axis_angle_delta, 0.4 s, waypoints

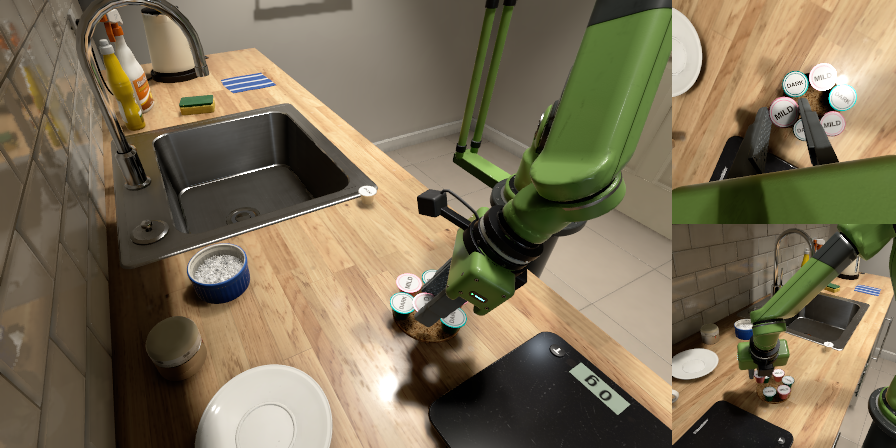R 359 122 64, 29 -31 -91, -73 -68 0, 36. Camera 591 347 457, -33 -69 -64, -89 45 -2

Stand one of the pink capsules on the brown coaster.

position: -0.1 0.1 -2.6; gripper: 3.1
